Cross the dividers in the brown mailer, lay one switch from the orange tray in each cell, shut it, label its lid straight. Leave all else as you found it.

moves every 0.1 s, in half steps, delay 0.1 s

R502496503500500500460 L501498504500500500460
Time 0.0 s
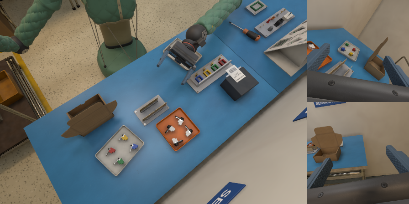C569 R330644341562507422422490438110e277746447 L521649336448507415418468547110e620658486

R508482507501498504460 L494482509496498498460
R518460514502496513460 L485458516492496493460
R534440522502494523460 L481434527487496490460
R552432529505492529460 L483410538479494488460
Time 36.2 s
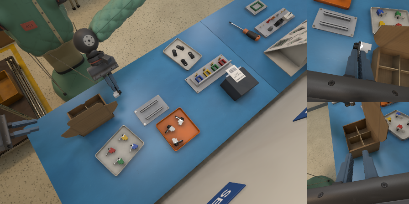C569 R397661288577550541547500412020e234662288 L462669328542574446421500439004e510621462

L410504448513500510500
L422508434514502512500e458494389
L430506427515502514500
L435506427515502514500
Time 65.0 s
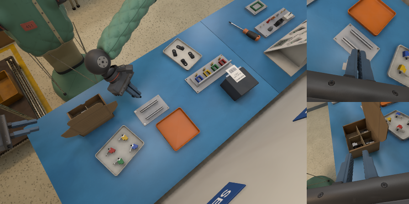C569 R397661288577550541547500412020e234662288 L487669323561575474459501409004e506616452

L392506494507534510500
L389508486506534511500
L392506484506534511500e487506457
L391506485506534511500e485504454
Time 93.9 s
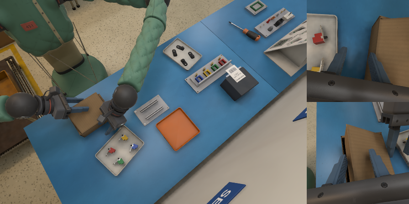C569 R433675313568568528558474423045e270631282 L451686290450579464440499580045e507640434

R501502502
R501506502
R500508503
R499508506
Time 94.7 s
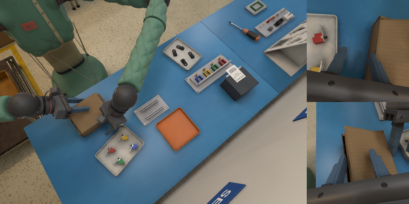C569 R432677314568568528558474423045e270632282 L451687290450579464440499580045e507640434

R492494513
R494496512
R496500511
R496504511
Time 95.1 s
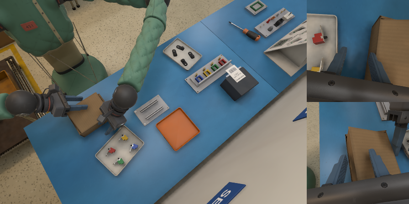C569 R431677316568568528558474423045e268631283 L451686290450579464440499580045e507640434

R496506508
R498508507
R499508506
R498508504
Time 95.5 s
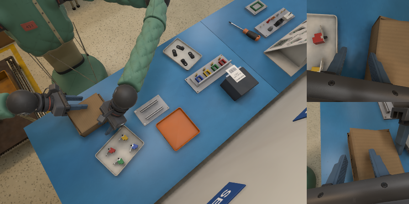C569 R430679317568568528558474423045e268632282 L451686290450579464440499580045e507640434

R498510504
R500510503
R500508503e513504498
R500508503
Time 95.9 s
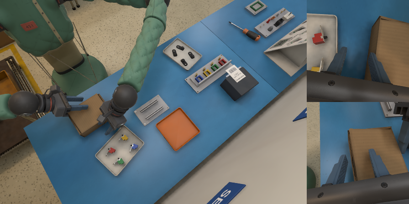C569 R430681317568568528558474423045e268632282 L451687290450579464440499580045e507640434

R501508504
R502508503
R501508502
R500508503
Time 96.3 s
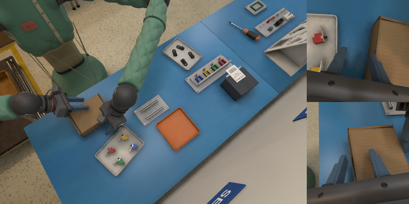C569 R430683317568568528558474423045e268633282 L451686290450579464440499580045e507640434

hold
R500500503
hold
hold
R501476504 L503472498500500500485
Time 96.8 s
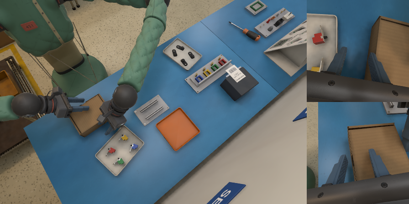C569 R430684317568568528558474423045e268633282 L451686290450579464440499580045e507640434

R501454502 L509446496499500498500
R502442496502498503500 L525434506498498494500
R504444489504498505500 L546436521497496492500
R513454475508500507500 L569452538496496488500e509478536
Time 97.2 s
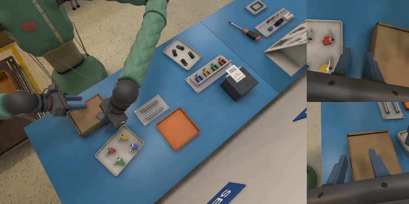C569 R430674316566569529559476423045e269631283 L457674291453580462439502579030e507634437

R519468458512500509500 L587470552494496482500e515482554
R519480453513500510500 L593480557493494480500e517488560
R519484448513500510500 L593480557493494480500e517492562
R519482448512500509500 L593478557493494480500e516496561
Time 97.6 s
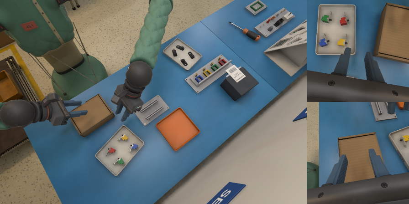C569 R434669305561571536560488421045e274632282 L476670302466583456437514576030e511629452

R519484448513502510500 L595476559492494479500e514496562
R515486456512502509500 L592480558493494480500e512500559
R512486463510500507500 L592478558494494479500e509502556
R506490478 L589482558494496479500e509504551
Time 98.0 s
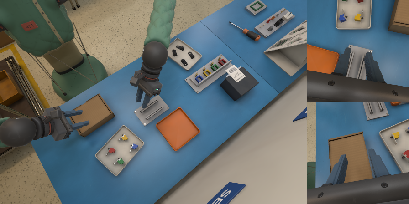C569 R438667296557571541560498420045e279633281 L494666313479584451437526573030e513628465

L592482558493494480500e508506554
L592486558493494480500e507510550
L596488560494494479500e506512551
L592488556494494479500e505514546
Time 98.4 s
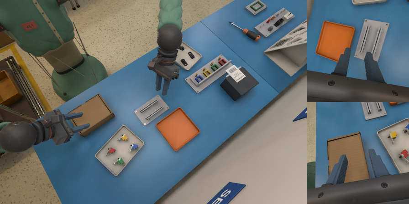C569 R438666294556571543560500420045e281634281 L515663325494584446439540568030e515628480

L593492557493494480500e505516546
L592496558493494480500e503518548
R498498501 L591496557493494480500e503520543
L591496557493494478500e503524540
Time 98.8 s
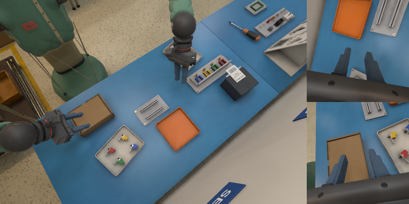C569 R439666294556571543560500420045e281634281 L538662339510580441443553563030e515632497

L593498560493494478500e501522542
L592502558493494480500e501522537
L593502557493494480500e501526534
L591506557493494480500e500524533
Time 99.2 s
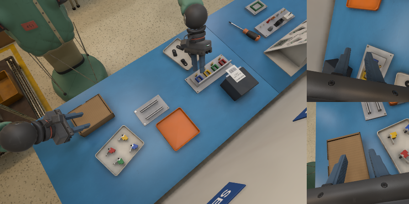C569 R439666294556571543560500420045e281634281 L557663350523575438449563558030e515636506

L592506558493494478500e499520531
L589504558493494478500
L589504558493494480500
L589506558493494480500
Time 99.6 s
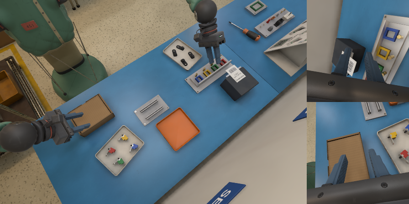C569 R439666294556571543560500420045e281634281 L579665364538566435458575552030e514642519

L588506556493492480500
L569504545494494485500e500512507
L552500536496496488500
L527496519498498491500
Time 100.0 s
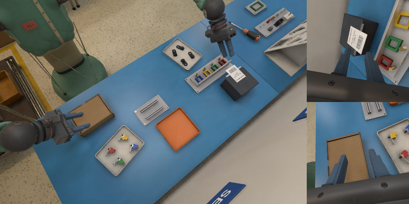C569 R439666294556571543560500420045e281634281 L596667375548558434465581547030e513646525

hold
hold
hold
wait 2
R496498498 L494494499
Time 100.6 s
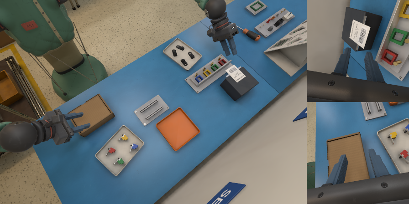C569 R439666294556571543560500420045e281634280 L597667376549558434466582547030e513646525

hold
R494498499 L496494498
hold
hold
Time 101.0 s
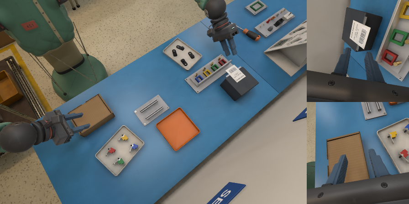C569 R438666294556571543560500420045e280634280 L597667375549558434466582547030e513646525

L496518485498502501500
L497540467
L503546458500502500500
L506538458499502498500
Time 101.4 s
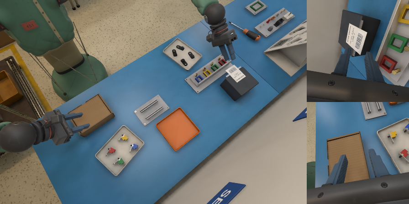C569 R438666294556571543560500420045e280634280 L597674369548557433466582547030e515647520

L511530464
L514516472e510496450
L508506484
hold
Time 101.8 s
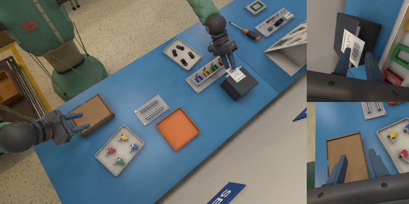C569 R438666294556571543560500420045e280634281 L601679363547557433467582546030e516647514

hold
L497496502500500500470
hold
L497496500
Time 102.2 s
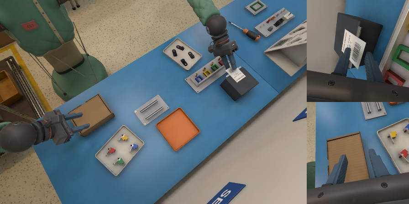C569 R438666294556571543560500420045e280634281 L600679363547557433467582546026e516647514

hold
hold
hold
L494508502
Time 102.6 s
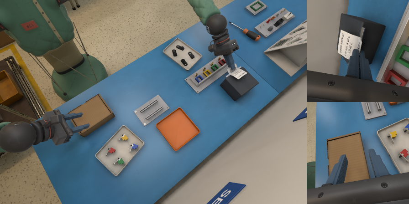C569 R438666294556571543560500420045e281634280 L601677363548555432468583545000e516647513

L490496507
L486480515505502504500
L480462523
L473446528
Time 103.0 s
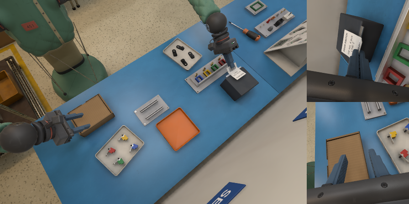C569 R439666294556571543560500420045e281635280 L599676365547557433467582547000e516647515

L463440541
L451444545
L430458520e492492523
L414476485500500500500e498490501
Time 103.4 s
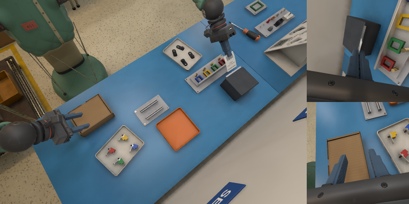C569 R438666294556571543560500420045e280634281 L591665373547557433467582547000e513646524

L404486462499500498500e504492485
L403496455499500498500e505488476
L402496454499500498500
L403494455499500498500
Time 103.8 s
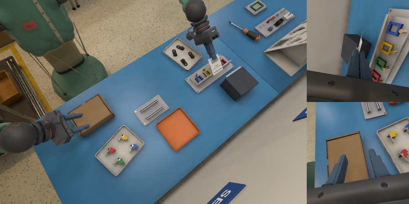C569 R438666294556571543560500420045e280635280 L571663365548556433468583546000e513644525

L402496454497500500500
L401496452497500500500e509484453
L405494454499500498500e508480451
L402494454499500498500e509482448
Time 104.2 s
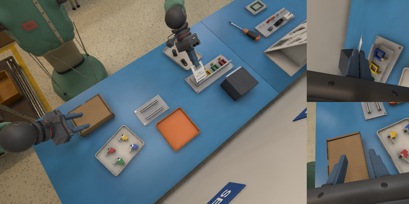C569 R438666294556571543560500420045e281634280 L550662355549555432468584545000e514642519

L402496456499500498500e508482444
L401496459499500498500e507480440
L401496459497500500500
L401498459497500500500
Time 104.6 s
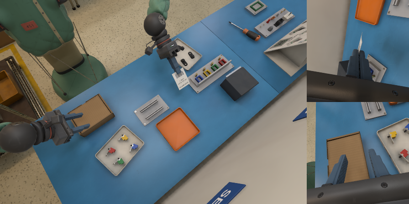C569 R438666294556571543560500420045e281634280 L527662344550553431469585543000e515637508

L397500460499500498500e505482431
L399500463499500498500e503478430
L401498465e500480424
L396500466499500498500e500482420
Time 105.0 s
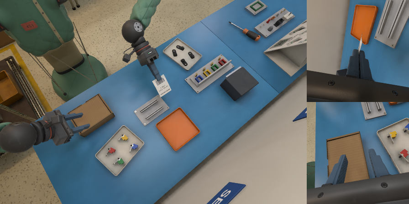C569 R438666294556571543560500420045e281634280 L506663336550552431470585542000e516632495

L396500466e496482415
L396502466497500500500e494482412
L399502469e491484412
R498496501 L395502471499500498500e487482407
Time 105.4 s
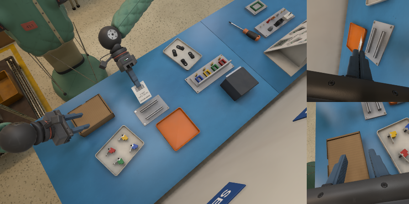C569 R438666294556571543560500420045e281634281 L486664329551551430470586541000e515629483

L398502474498498497500e484482406
L398502472e480482404
L397502473e476484402
L397502473499500498500e472486401
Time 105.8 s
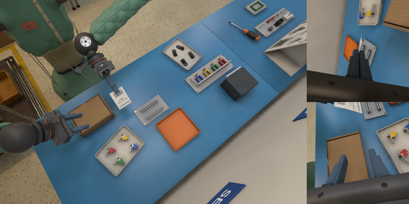C569 R438666294556571543560500420045e281634281 L464665323552549430471587540000e511623464

L399502473e470488400
L398504474497500500500e464490399
L401504475e457490400
L406508476499500498500
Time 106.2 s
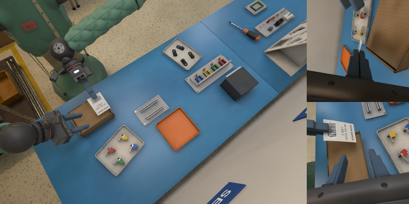C569 R438666294556571543560500420045e281634281 L440666316552548430472588538000e502618438

L439522479
L476536485
L501526494498500501500
hold
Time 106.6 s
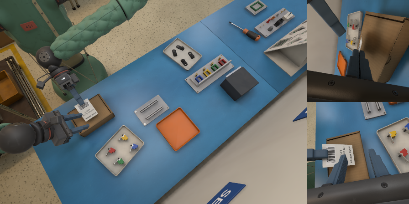C569 R438666294556571543560500420045e281634281 L431672312553547430472588538000e498619429

L500496503
L497496502
R500500503 L498498501
R507516502 L504506495500498500500
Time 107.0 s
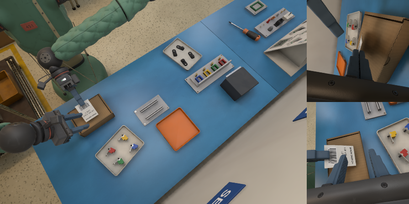C569 R438666294556571543560500420045e281634281 L431672312553547429472588538000e498620428

R514532502 L507514492500496500500
R516540501500498500500e528522494 L504520495
R516540501e528522494 L500520503
R512534503e524522495 L496516508
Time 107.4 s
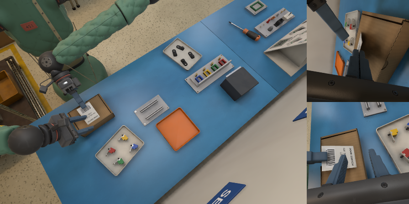C569 R440674293556571543561500421045e283636280 L432676310554547430471588538000e498622426

R508530504 L494514509
R505524504500500500500 L496508508
R502518503
R501508504
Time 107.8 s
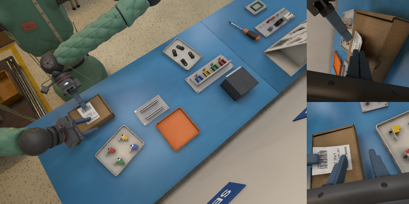C569 R442680293556571544561500421045e285639279 L431679311554547430471588537000e498624425

hold
hold
hold
hold
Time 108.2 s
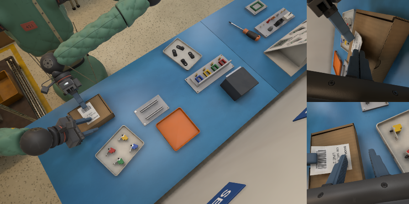C569 R442681294556571543561500421045e285640279 L431679311554547430471588538000e498624425

L501498502
R502496503 L502500503
L504498505
hold
hold
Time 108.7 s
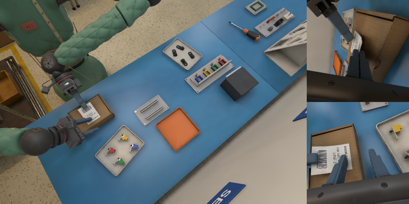C569 R443681294556571544561500421045e285640279 L432679311554547430471588538000e498624425

hold
R500500503 L500498503
hold
R501502502
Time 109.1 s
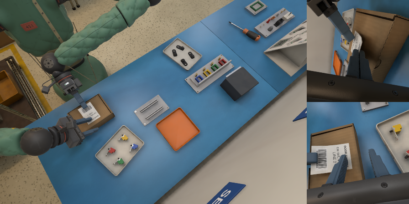C569 R442682294556571544561500421045e285640279 L432679311554547430471588538000e498624425

R501502502
R501502504
hold
hold
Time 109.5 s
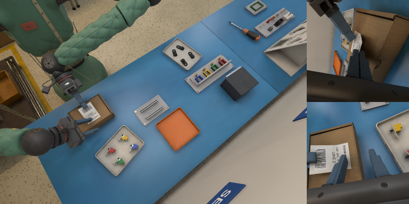C569 R443682294556570544561500421044e285641279 L432679311554547430471588537000e498624425

L500496503499500498522
R500502503
hold
R500504503
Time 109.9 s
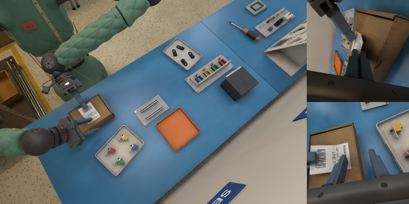C569 R443682294556570544561500421045e285641279 L432679311554546430472589537022e498624425

hold
hold
L498496504
L491490514e500498500
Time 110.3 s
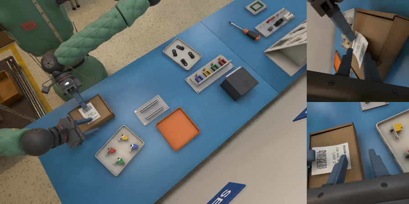C569 R443682294556570544561501421045e285641279 L432679311554547430472589537022e498624425

L485480524e497490502
L492468513501500502500e499490506
L508466494502500503500e500492507
L526478475508500507500
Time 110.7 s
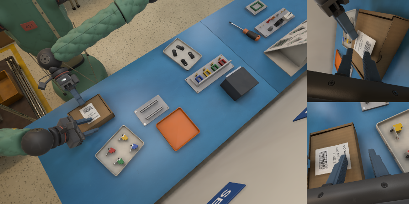C569 R443682294556570544561501421044e285641279 L430675313554547430471588538022e497621426

L539494463512500509500
L546502458514500512500
L544506459515500514500
L539510465513500510500
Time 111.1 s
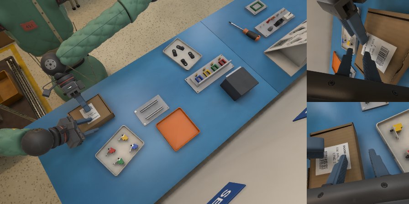C569 R443682294556570544561501421045e285641279 L440674304550559436464581547022e499622428

L531516471509500508500
L520522483e500516490
L510522493501500502500e500516490
L504512499
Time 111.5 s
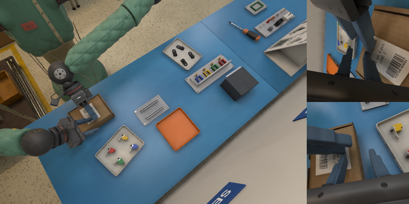C569 R443682294556570544561501421045e285641279 L444679299547564439461577550022e499624428

L501502502
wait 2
L500498503
L500500503
hold
L500502503
L498502507
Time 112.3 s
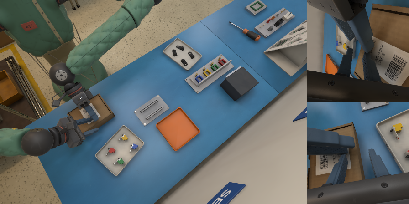C569 R443682294556570544561501421044e285641279 L445680299547564439461577550022e500625427

L492502513
L487502520
L484502522
L484502522
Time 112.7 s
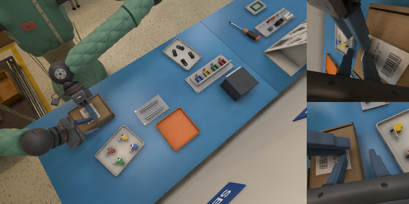C569 R443682294556570544561501421045e285641279 L443680301548563439461578550021e500625427

L485502524
L485500524
L485500524504500502500
L484502522
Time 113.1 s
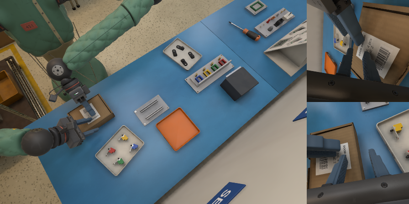C569 R443682294556570544561501421045e285641279 L440680305547564439461577550021e500625428

L486502521
L486500521
L486500521
L486500521
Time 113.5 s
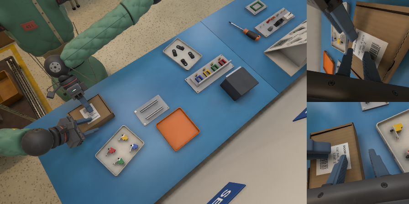C569 R443682294556570544561501421045e285641279 L437680309547564439461577551021e500625429

L487500520
L487502520
L486502521
L489500518
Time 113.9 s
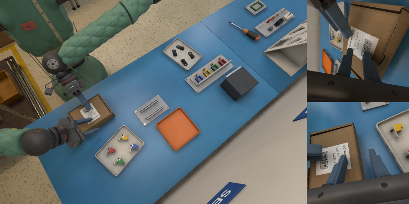C569 R443682294556570544561501421045e285641279 L435681312547564439461577550021e500624429

hold
hold
hold
R500478503 L500476503
